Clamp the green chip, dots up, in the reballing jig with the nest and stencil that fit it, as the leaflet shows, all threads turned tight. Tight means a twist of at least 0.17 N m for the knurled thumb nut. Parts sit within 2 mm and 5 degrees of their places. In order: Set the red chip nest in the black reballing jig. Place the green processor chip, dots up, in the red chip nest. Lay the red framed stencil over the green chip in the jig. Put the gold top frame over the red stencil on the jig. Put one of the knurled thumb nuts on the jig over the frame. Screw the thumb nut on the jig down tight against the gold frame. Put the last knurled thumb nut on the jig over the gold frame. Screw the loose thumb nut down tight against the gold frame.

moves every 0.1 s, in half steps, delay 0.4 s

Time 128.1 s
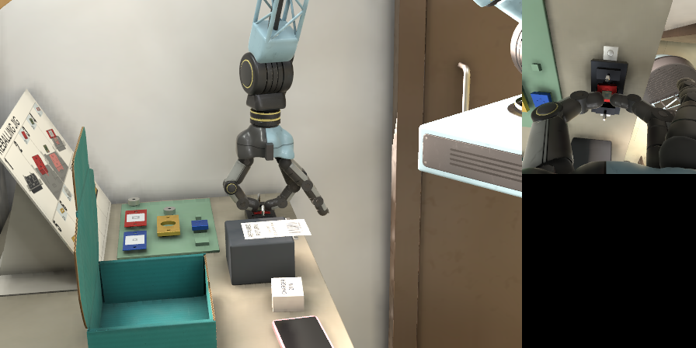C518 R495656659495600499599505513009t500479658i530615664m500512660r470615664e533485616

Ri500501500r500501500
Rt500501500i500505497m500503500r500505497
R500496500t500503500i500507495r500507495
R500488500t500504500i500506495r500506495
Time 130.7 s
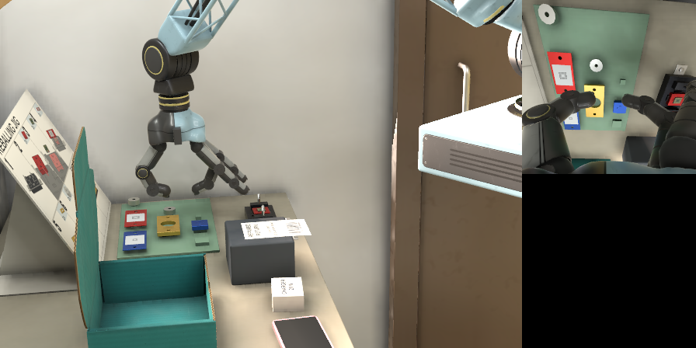C518 R448648662502600500599498511041t500467658i530625657m500531660r470622660e516509603

R487530501r500503497
R499516501
R501506501r500505496
hold
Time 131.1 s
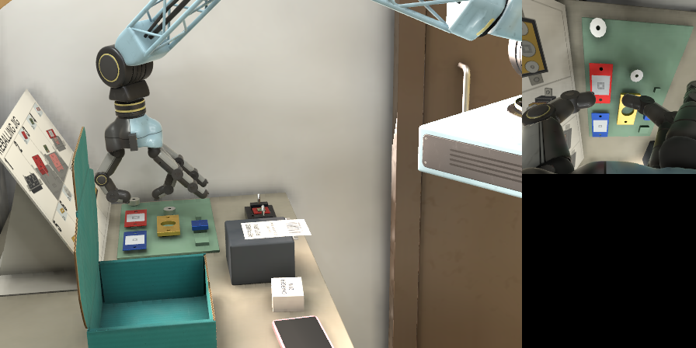C518 R432653663504600500599496511041t500467658i530625657m500531660r470622660e509522606

R500500500r500503497
hold
R501506499
R503518500
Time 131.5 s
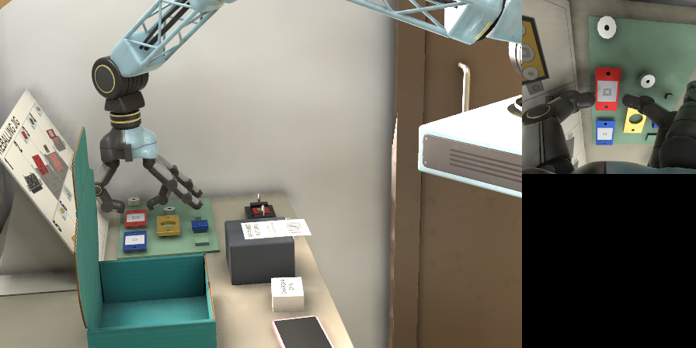C518 R431656663503600500599497511041t500467658i530625657m500531660r470623658e508523606

R503524500
R501520499
R501510499
hold
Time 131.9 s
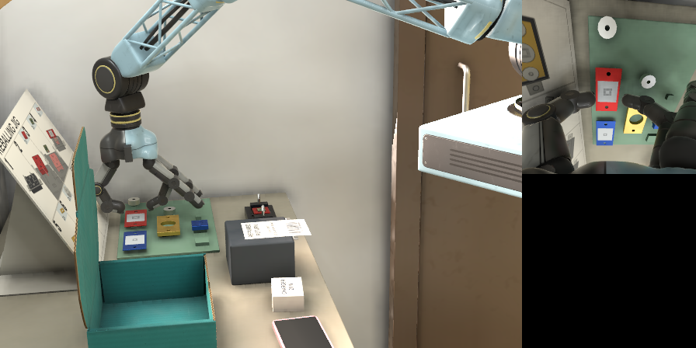C518 R431657663503600500599497511041t500467658i530625657m500531660r470625657e508524607

hold
R500502500
hold
Rm500497500
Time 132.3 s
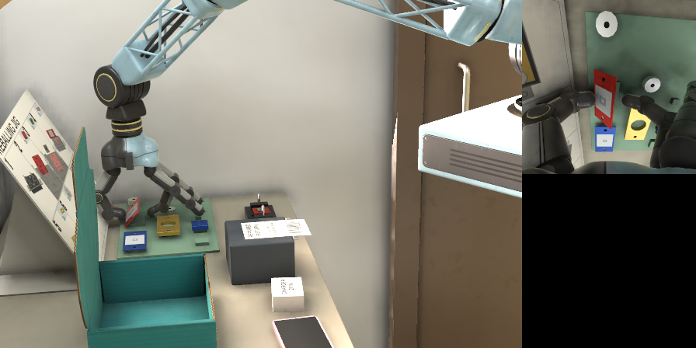C518 R431660663503600500599497511041t500466658i530625657m500531660r470625657e507525607

Rm500495500
R500502500
Rt500502500i500499501m500499500r500499501
Ri500495504r500495504
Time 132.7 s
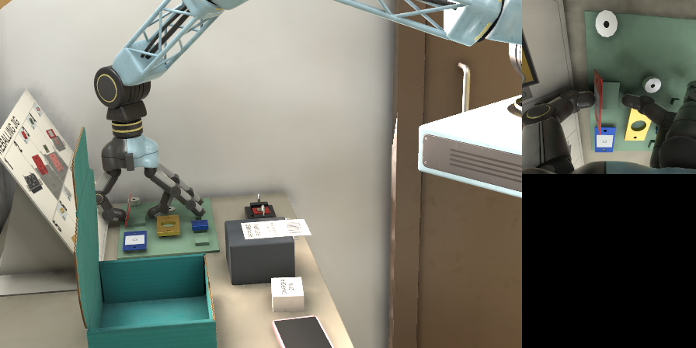C518 R431660663503600500599497511041t500467658i530625657m500531660r470625657e507525607

Rt500502500i500493506r500493506
Ri500492506r500492506
R503502500i500494505m500500499r500494505
Ri500495504r500495504
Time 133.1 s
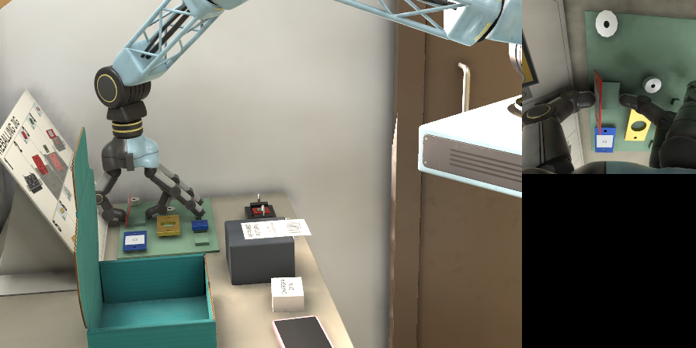C518 R431660663502600500599498511037t500467658i530624657m500527660r470624657e507525607

hold
hold
Rr500499501
hold
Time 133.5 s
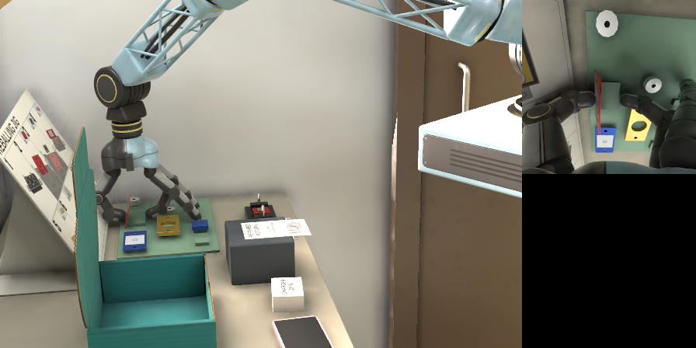C518 R431660663503600500599498511037t500467658i530615664m500527659r470615664e507525607

Ri500499500
hold
Rr500501499
hold
Rr500500499
Rr500499500
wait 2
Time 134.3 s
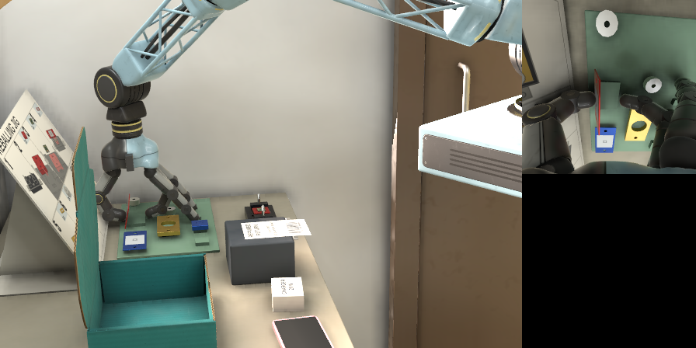C518 R431660663503600500599497511037t500467658i530613666m500527659r470614666e507525607

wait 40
R501500501
R501498501
R501494501
R503490500
R503488500t500503499m500499500
R500488500
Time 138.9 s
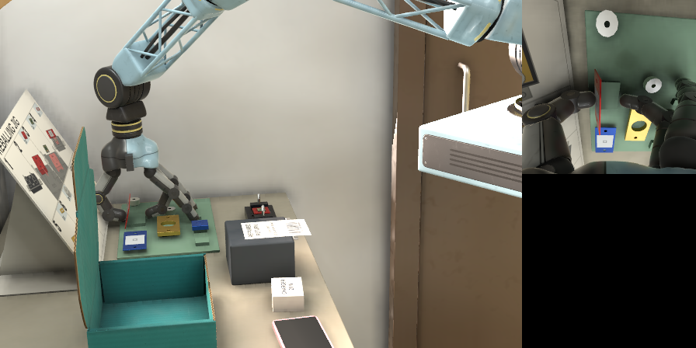C518 R431660663503600500599497511037t500467658i530613666m500527659r470613666e507526607

R497490500
Rm500499500
Rt500502500i500512491m500499501r500512491
Rt500501500i500511492r500511492
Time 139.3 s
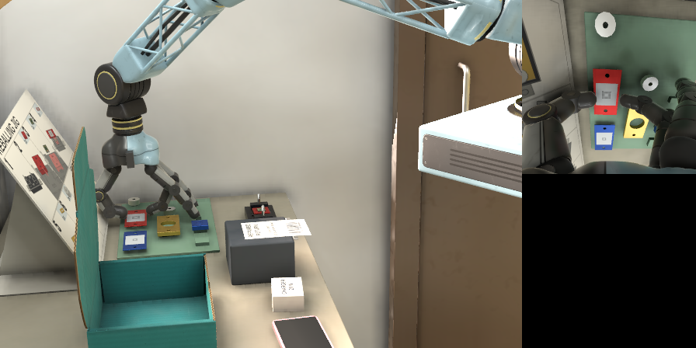C518 R431658663503600500599497511035t500469657i530613666m500527659r470613666e508524607

Ri500506496m500499500r500506496
Rt500499500i500501499m500501500r500501499
Rt500498500i500501499m500503500r500500499
Rt500496501i500502498m500505501r500502498
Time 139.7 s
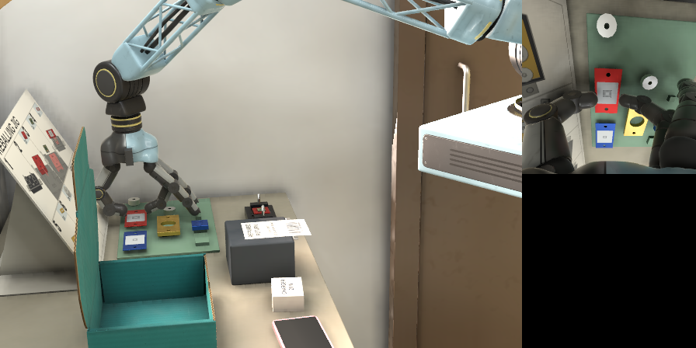C518 R431658663503600500599497511032t500471657i530621660m500526660r470622660e508524607

hold
Ri500505496
Rt500499500r500505496
Ri500502498m500501500
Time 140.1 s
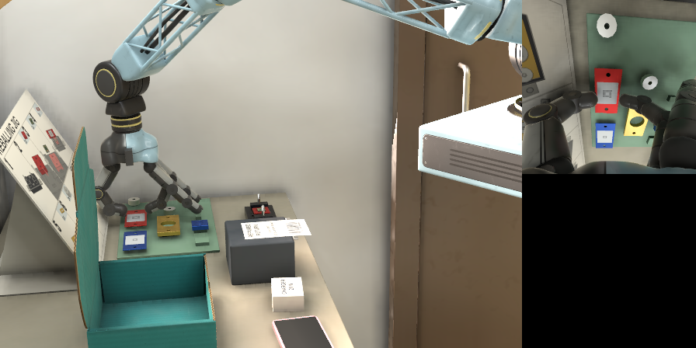C518 R431658663503600500599497511036t500469657i530621661m500528660r470620661e508524607

R501498501r500502498
R501490501
R500482500
R501486499
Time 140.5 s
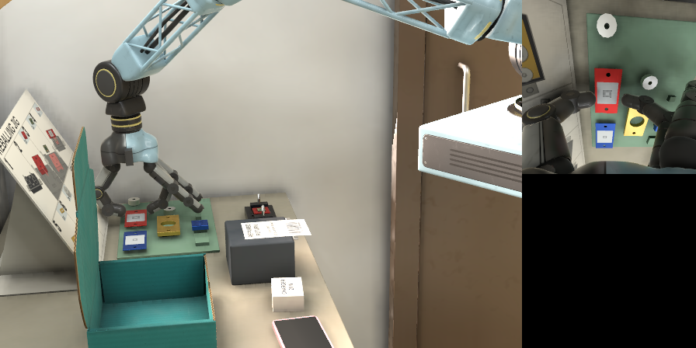C518 R431658663503600500599497511041t500467658i530624657m500531660r470625657e508524607

hold
R501500501
hold
hold
